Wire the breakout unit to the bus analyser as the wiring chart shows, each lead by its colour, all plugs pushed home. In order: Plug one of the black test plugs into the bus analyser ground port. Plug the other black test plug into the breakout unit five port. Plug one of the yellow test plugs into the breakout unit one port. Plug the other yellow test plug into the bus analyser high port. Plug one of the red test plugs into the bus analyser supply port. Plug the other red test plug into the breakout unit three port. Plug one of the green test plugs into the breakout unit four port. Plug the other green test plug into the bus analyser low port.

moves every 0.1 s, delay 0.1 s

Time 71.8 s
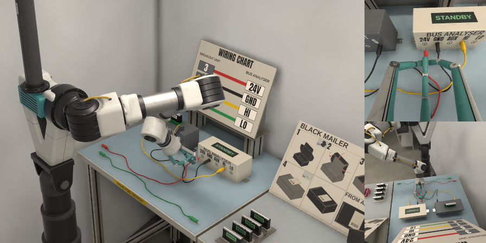C530 R512809710549576543529533410013t500495697i507507698m520489676e522692632

hold
hold
R499499500
R499499500499500500500
R500498501497500502500
R501496503495500505500
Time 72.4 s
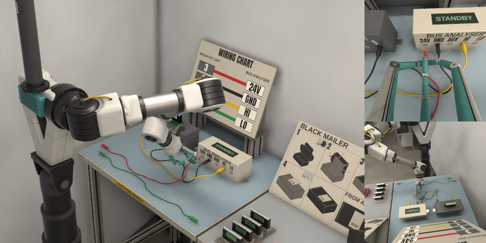C530 R513809710549576543529533410013t500495697i507507698m520489676e522692632

R502496504495499506500
R501496504496499505500
R502497504
R502498505
R503499504
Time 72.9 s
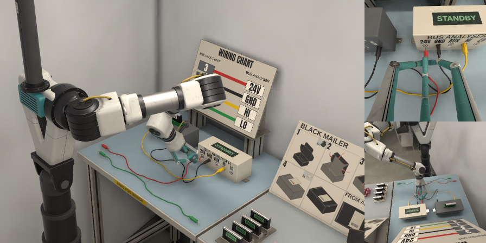C530 R514808712544581539528529408013t500495697i507507698m520489676e522689631

R503499504
hold
hold
hold
R502498503
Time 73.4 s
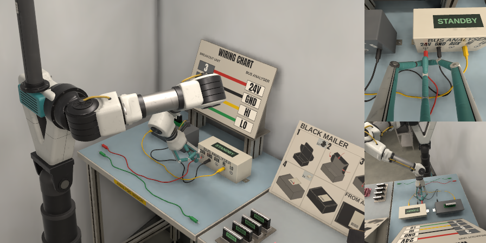C530 R515808713543581539528529408013t500495696i507507698m520489676e522689631

R505498506
R507497508
R508497509
R508498508t500504499
R510497508t500502500i494489497e499498502
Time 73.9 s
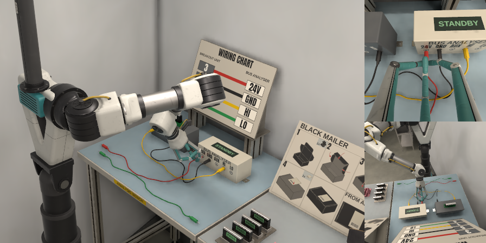C530 R516808715543582539528529408013t500497695i507510698m520489676e522689631

R511497509i494487496
R512497510t500499500
R510498508
R510497507501501499500
R507498504
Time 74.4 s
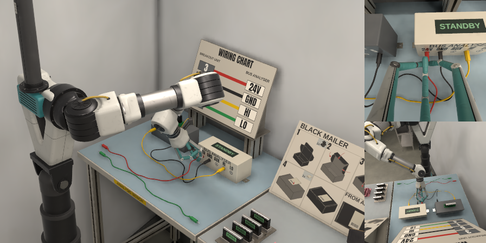C530 R517808716542582538528529408013t500498694i507511698m520489676e521688632

R503498501
R500499498
R497499496
R496499496
Ri494490496
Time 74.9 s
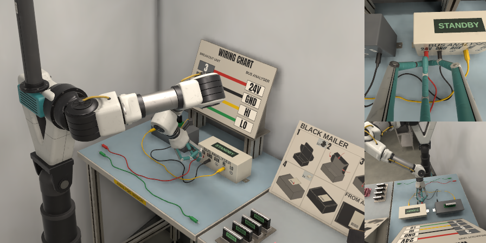C530 R517808715543581539527529408013t500494696i507507698m520489676e522689631

Rt500503499
Ri493493497
Rt500503499
Rt500495500i504502499
Rt500496499
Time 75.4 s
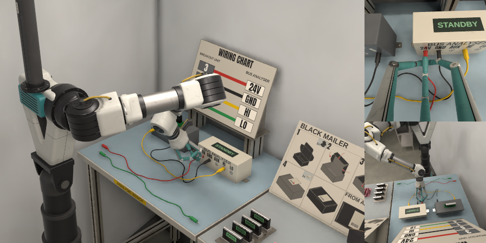C530 R516808715543581539527529408014t500493696i508506698m520489676e522689631

hold
Rt500498500i505503500
Rt500497502i503501502
Rt500498502i501499502
Rt500499502
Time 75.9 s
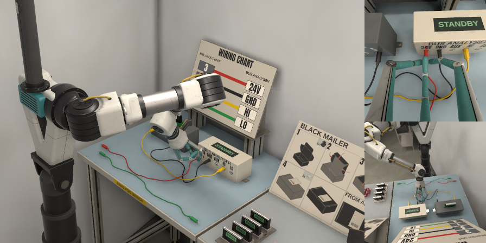C530 R516808715543581539527529408022t500487698i513508699m520489676e522689631

Rt500498502i500499501
hold
Rt500498501
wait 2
R497492499
R494485498500499500500
R486477498500495499500e500482494
R477474499501490499500e499479494
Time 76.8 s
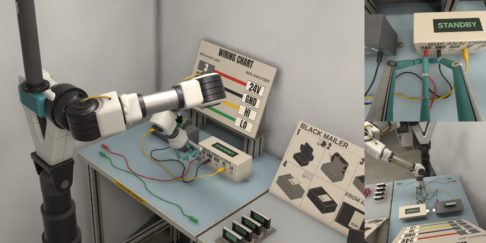C530 R515804714543581540529529409023t500485699i514508699m520489676e522686630

R464478503501482498500
R455485507502476498500
R448493510502470498500e504505491
R446496513503468498500e506511489
R445499514503466499500e507518487
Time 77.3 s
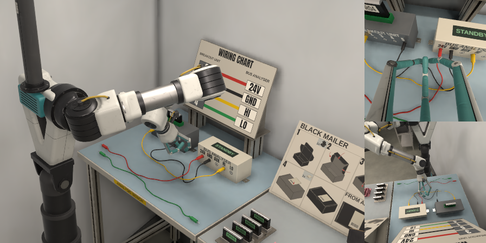C530 R495798718528579555560530426023t500485699i514508699m520489676e522683628

R445500514504466499500e504516493
R445501515504466500500e504517493
R445503515504466500500e503517496
R446504516504466500500e502520500
R447506517504466501500e498513510
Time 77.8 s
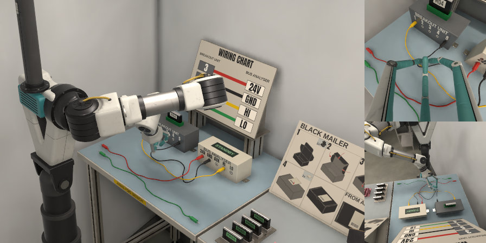C530 R472799724501576565587532461023t500485699i514508699m520489676e523691628

R446507518504466501500e491499525
R446509518503466502500
R446509519503467502500
R448510520503468502500
R452515520503473502500
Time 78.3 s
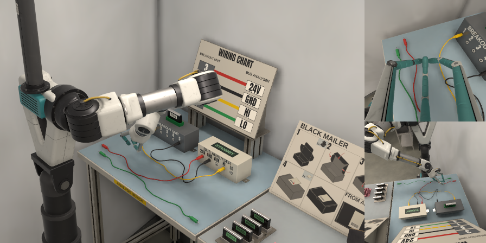C530 R447803731467573561593534510023t500485699i514508699m520489676e514686646

R459518520502479501500
R470518517501487501500
R481515513
R490509507
hold
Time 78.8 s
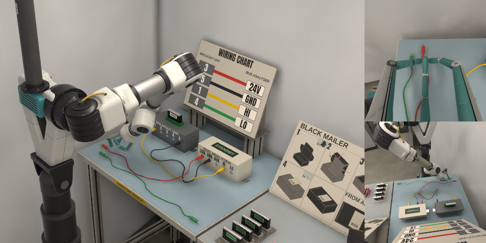C530 R431810738452571552588535533023t500485699i514508699m520489676e503687662

hold
hold
R495502502
R491505506
R484509510
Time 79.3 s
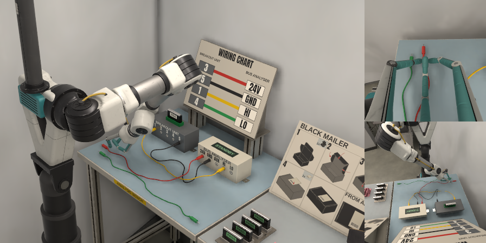C530 R430811739452570552588535533023t500485699i514508699m520489676e502688662

R481512514
R481514513
R485513511
R491510506
R495507503
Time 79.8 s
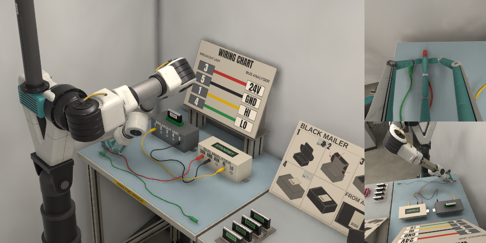C530 R423817744452571552588535533023t500485699i514508699m520489676e498695668

hold
hold
hold
hold
Rt500510497i492495497
hold
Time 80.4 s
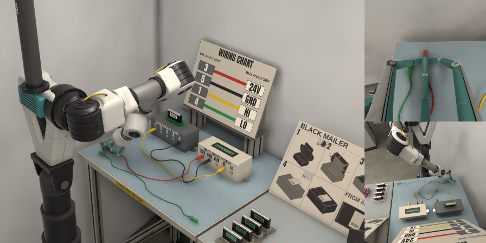C530 R423818744452570552588535533020t500487699i512507699m520489676e498696668

Rt500510497i492495497
Rt500510496i491496496
hold
Ri492495497
Rt500507498i492494497
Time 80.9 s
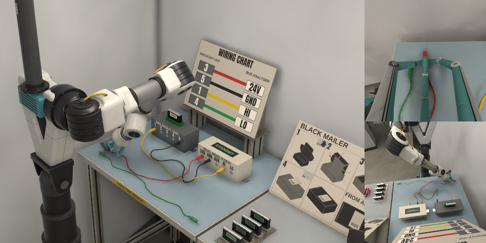C530 R423817744452570552588535533014t500494696i509507698m520489676e498696668

hold
Ri491494497
hold
hold
R499492500
R499484500
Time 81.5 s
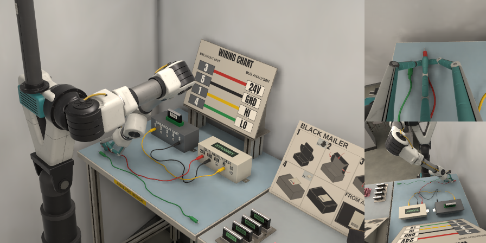C530 R423817744452570552588535533014t500494697i509508698m520489676e498695668

R498476500
R498476500
R498483500
hold
hold
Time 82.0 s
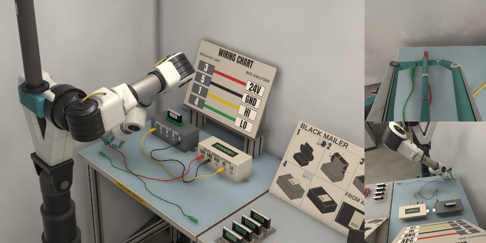C530 R423809744452571552588535533014t500495697i508508698m520489676e497688667

hold
R501497500500503500500
R505496499500507500500
R511493498500515500500e528523474
R517491497500521500500
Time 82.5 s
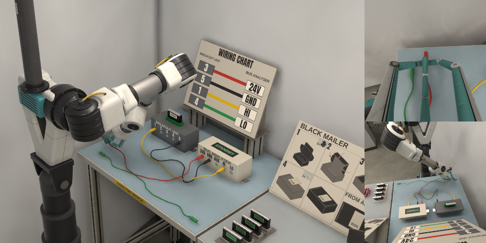C530 R425808744456571555590535526014t500495697i508508698m520489676e502691663

R521488497500528500500
R525487497500532499500
R527485498500534499500e519549465
R528485499501534499500e509539477
R527487500501535499500e501532489
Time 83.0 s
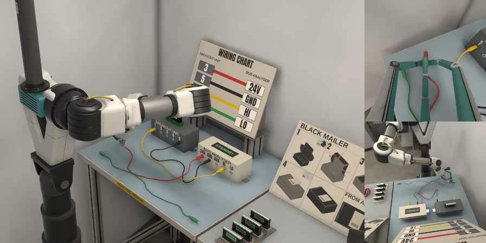C530 R438803744485571569592535484014t500495697i508508698m520489676e513710647

R526490500501535499500e495530498
R526494501501535499500e490529505
R526498501500535499500e487526511
R525502501500535499500e483524516
R526503502500535499500
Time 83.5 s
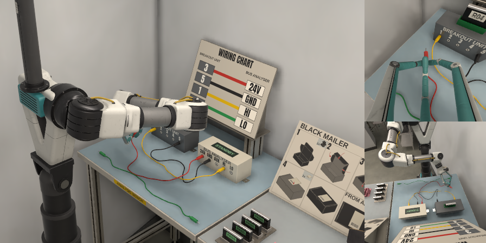C530 R454801744525571566568536436013t500495697i507508698m520489676e509723649

R526504503500534499500
R526506503500532499500e480511521
R526509506500528499500e482500523
R525512509500522499500e485491523
R523513513500514499500e489489518
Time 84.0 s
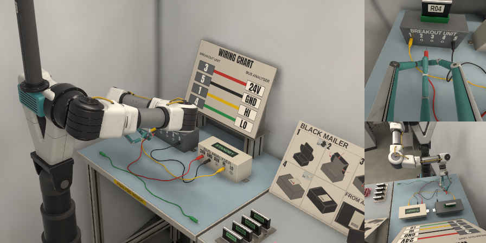C530 R467804746549571551538535415013t500495696i507508698m520489676e501726658

R519512514500508500500e494492510
R513508511
R508505507
R503502503
hold
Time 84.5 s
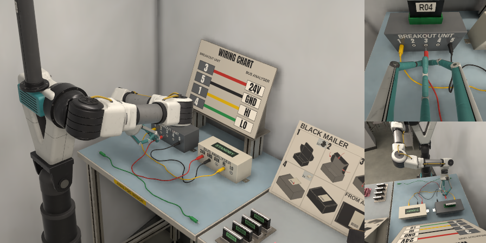C530 R473808750552571547532535412013t500495696i507508698m520489676e499724661

R499499501
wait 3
R501498502498500503500
R503498504495500506500
R505498505494500507500
R505498505495500506500
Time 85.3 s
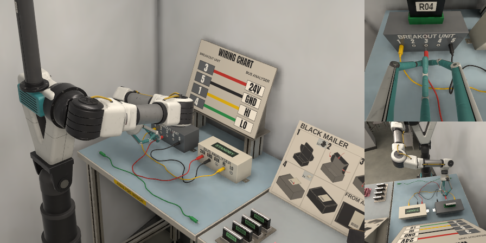C530 R474808751549575544530533411013t500495696i507508698m520489676e500723660

R503499504
R503499504
R503499504499499500500
R503499504
R502499503
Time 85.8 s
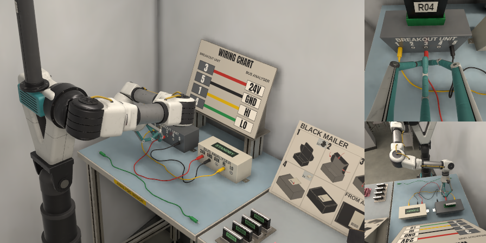C530 R476808752546578542530531410013t500495696i507508698m520489676e501723660

hold
hold
hold
R502498503
R505498505
R507497507
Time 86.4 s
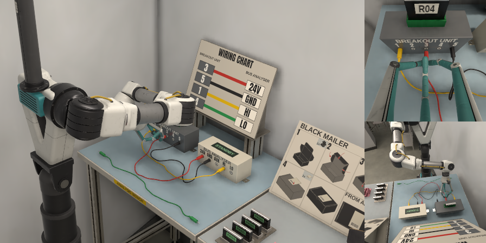C530 R476808753546578542530531410013t500496696i507509698m520489676e501723660

R509498508
R509498508
R509498508i496490497
R510498508i498489498
R511498508501501499500t500502499i499488498
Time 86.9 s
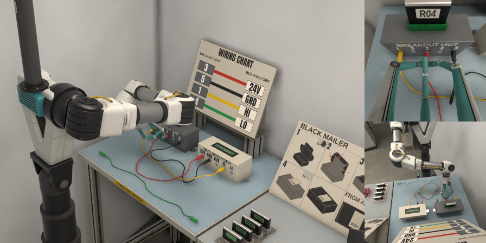C530 R478808755545579542530531410013t500498695i504513697m520489676e501722660

R511498508t500501500i501488499
hold
R505499502
R502500499
R498500496
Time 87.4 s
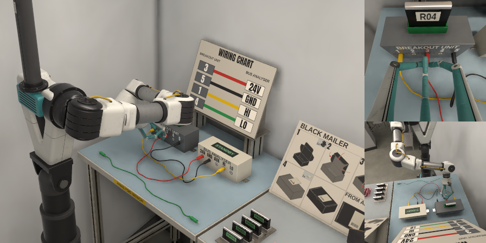C530 R479808756546578542530531410013t500497695i504513697m520489676e501722660

R495501494
hold
R496500497t500504498i497492498
Rt500505498i495494497
Rt500504498
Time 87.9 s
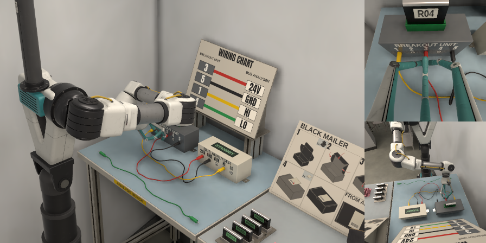C530 R478808754546578542530532410014t500494696i507508698m520489676e501723660

Rt500503499i494495497
Rt500495500i505503500
Rt500496499i504502499
hold
Rt500496501i503501501
Rt500497502i502499502
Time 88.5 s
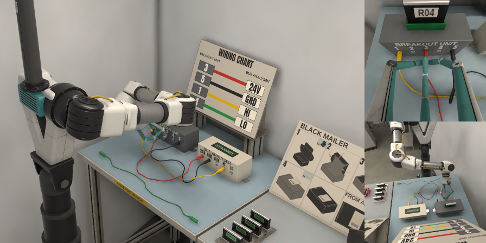C530 R478808754546578542530532410021t500488696i512510698m520489676e501723660

Ri501498502
Rt500499502i500498501
Rt500498502i500499501
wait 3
R497493498
R494486496500499500500
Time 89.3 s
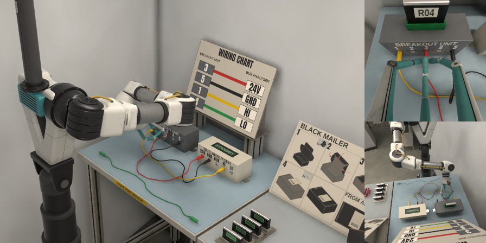C530 R478808754546578542530531410023t500485699i513508700m520489676e501723660

R490478492500495500500
R486475487500490499500
R481477482501483499500
R475484477501477499500
R473491475501472499500
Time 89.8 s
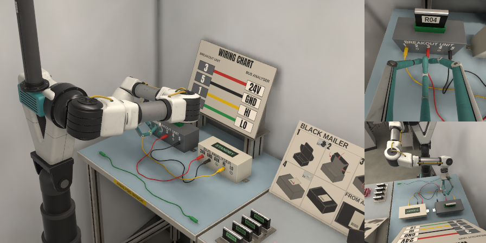C530 R471799749539577551545532417023t500485699i513508700m520489676e507716655

R472497474501468499500
R472499475501467499500e523485468
R471500474502466500500e521483468
R471501474502467500500
R472502475502467500500
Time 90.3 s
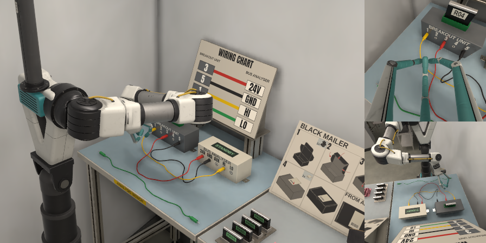C530 R458798738511575565580533449023t500485699i513508700m520489676e516710642

R472504476502467500500
R472506477502466501500
R472508477501466501500e507474488
R472508478501466501500e502465500
R472509480501467501500e496459514
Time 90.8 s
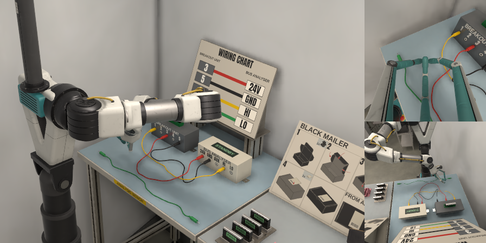C530 R442802727474573563594533500023t500485699i513508700m520489676e521702635

R472511483501469501500e488460526
R474515489501474501500e484469532
R476517496501480501500
R480518502500487501500
R485516505
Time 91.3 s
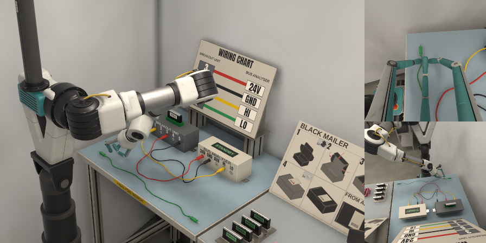C530 R432808723455571553589534530023t500485699i513508700m520489676e515692646

R492510504
hold
R498500500
hold
hold
hold
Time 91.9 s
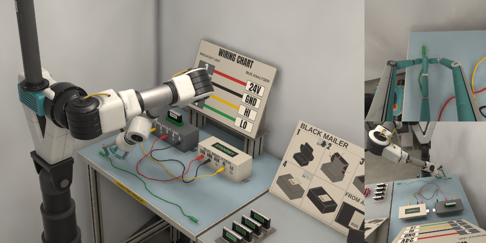C530 R430810724454572552589535531023t500485699i513508700m520489676e513693649

R495502503500499500500
R491505507
R486509512500498500500
R482512515
R483513514
R486513510500499500500
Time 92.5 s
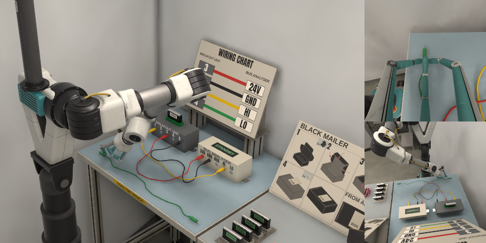C530 R425814727452572551588535533023t500485699i513508700m520489676e509697655

R492510506
R496507503
hold
hold
Ri500499500
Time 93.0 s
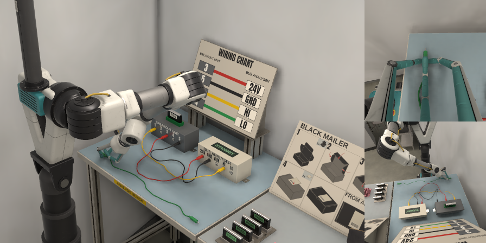C530 R423817730452571551587535534023t500485699i513508700m520489676e507700657

hold
Ri501499500
Rt500505500i492495498
Rt500510497i491495497
Rt500510497i491496497
Rt500510497i491497497
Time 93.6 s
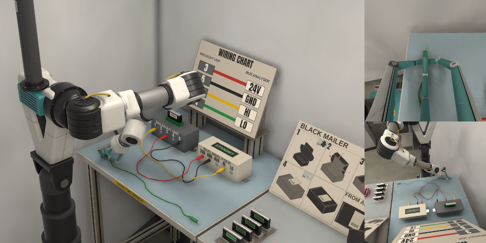C530 R422817730452571551587535534015t500491698i509505698m520489676e507700657

Rt500510496
hold
Ri491496496
Rt500507497
Ri491495496
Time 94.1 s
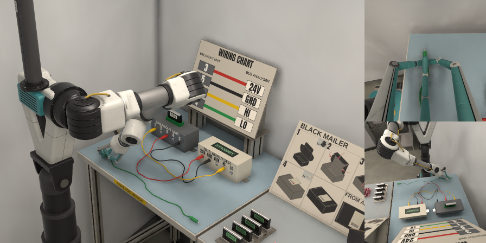C530 R422817730452571551587535534014t500493697i509507698m520489676e507700657

Ri491494497
hold
Rt500507498
hold
hold
R499492500
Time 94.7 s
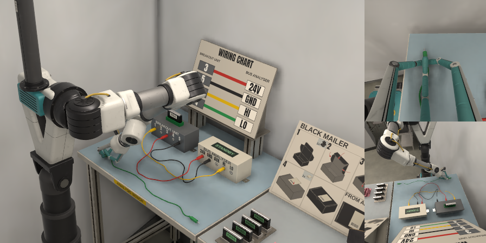C530 R422817730452571551587535534015t500493697i509506698m520489676e507700657

R499484500
R499477500i492493497
R498477500t500505498i495491497
R498483500
Rt500506498
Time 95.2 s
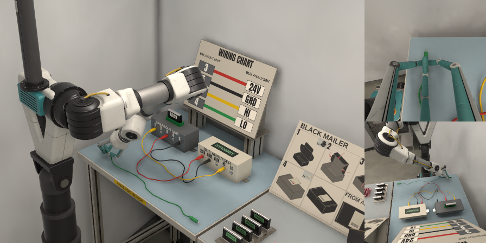C530 R423810730452571551588535534014t500494697i507508698m520489676e507693657

hold
hold
R502498500500503500500
R506496501500508500500e512513484
R514493500500515500500e522527468
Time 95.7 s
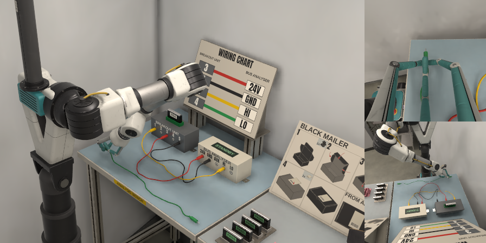C530 R424809730455572553589535529014t500494697i507508699m520489676e509694655

R520490500500522500500e526541457
R527487501500528500500e525549451
R530487502500532499500e518549457
R533485503501534499500e510543466
R533485504501535499500
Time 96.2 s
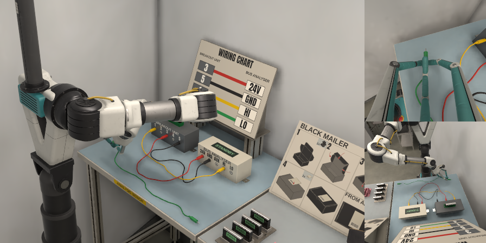C530 R437804732478572566593535493014t500494697i507508699m520489676e518712638

R532487505501535499500
R532490506501535499500
R531495506500535499500
R532498506500535499500e488523512
R531501506500535499500e485522517
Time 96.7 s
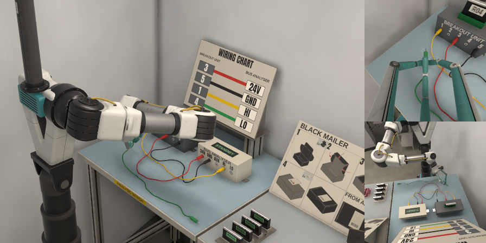C530 R456800734518572567575535443014t500494697i507508698m520489676e516725637

R532503507501535499500e484520519
R531504508500534499500
R532505509500533499500
R531508511500528499500e485503523
R529512512500522499500e489490524
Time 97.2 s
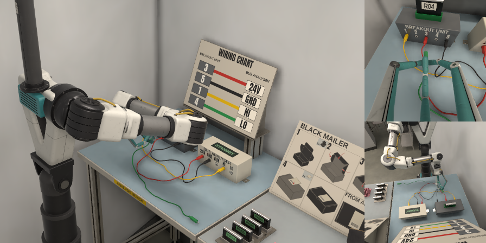C530 R472803737547572552540535415014t500494697i507508698m520489676e508732645

R525513515500514499500e493483521
R520513515500508500500e496488513
R514509512
R509505507
hold
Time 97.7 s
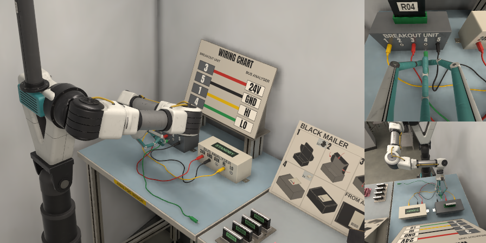C530 R480808742552572547531535412014t500494697i507508699m520489676e506728651

hold
hold
R501499502498500501500
R503499504497499503500
R504498506496499504500
R504499506497499504500
